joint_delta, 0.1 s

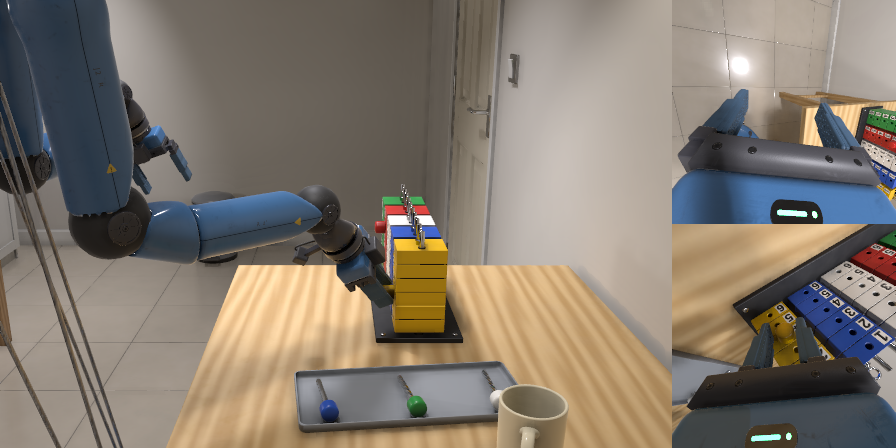R joints -5 -1 90 1 -49 45, 571 -166 83, 64 8 -76, 47 74 47, 33. L joints 43 -7 120 16 -89 -168, 404 432 183, 47 6 -88, 71 -63 33, 94. Torso joints 792. Base. Camera -95 -1046 529, 52 80 -28, 84 -54 0

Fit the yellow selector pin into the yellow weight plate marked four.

R498499501497500503502 L501500500501500499500 B500500500
